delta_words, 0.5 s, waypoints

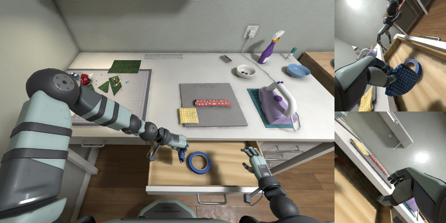R 332 596 212, -4 78 63, -6 -63 78, 48, tips 13 9 105, 18 70 106, 3 70 105, -11 70 102. L 62 596 247, 22 98 4, -98 22 2, 0, tips 14 -36 103, 18 -48 105, 4 -46 105, -11 -42 102. Base. Head 0 52. Camera 755, 0 79 61, 100 0 0

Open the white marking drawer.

R left 9 up 26 away 82 tipnear 12 cw 1 open 6t500497500i500503500m500503500r500503500 L right 11 down 14 away 5 tipright 1 open 1t501492497i499506498m500502499r500500500 B500500500
